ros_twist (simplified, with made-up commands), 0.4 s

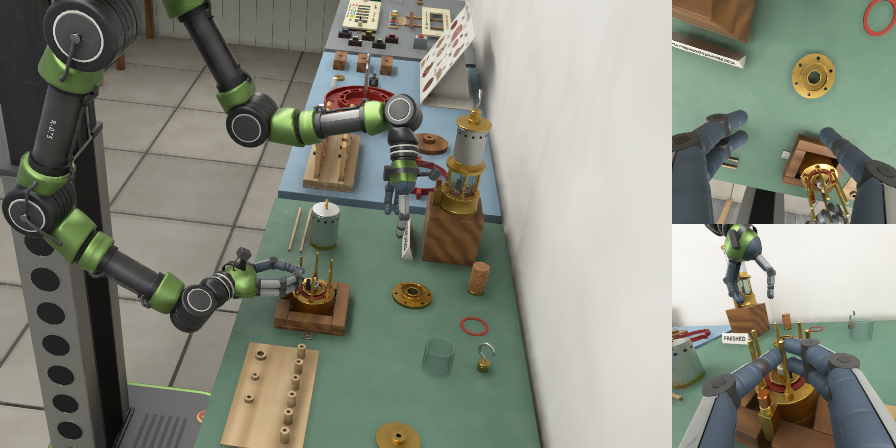R 408 -83 962, 93 37 -1, 37 -93 -5, 0, tips 0 -10 145, 12 7 147, -12 9 146. L 609 79 1022, 0 0 -100, 19 -98 0, 74, tips 0 46 145, 12 -45 147, -12 -45 146. Base. Camera 532 -1344 1901, -3 84 -54, 99 9 8

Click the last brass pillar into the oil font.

right_twist: {linear: {x: 0.000, y: -0.002, z: -0.016}, angular: {x: 0.00, y: 0.00, z: 0.00}}
right_gripper: {position: 0.000}
right_thumb: {thumb_x: 0.000, thumb_y: 0.012, thumb_z: -0.009}
right_index: {index_x: 0.000, index_y: -0.010, index_z: -0.005}
right_middle: {middle_x: 0.000, middle_y: -0.010, middle_z: -0.005}
left_twist: {linear: {x: 0.000, y: 0.000, z: 0.000}, angular: {x: 0.00, y: 0.00, z: 0.00}}
left_gripper: {position: 0.075}
left_thumb: {thumb_x: 0.000, thumb_y: 0.000, thumb_z: 0.000}
left_index: {index_x: 0.000, index_y: 0.000, index_z: 0.000}
left_middle: {middle_x: 0.000, middle_y: 0.000, middle_z: 0.000}
cmd_vel: {linear: {x: 0.000, y: 0.000}, angular: {z: 0.000}}
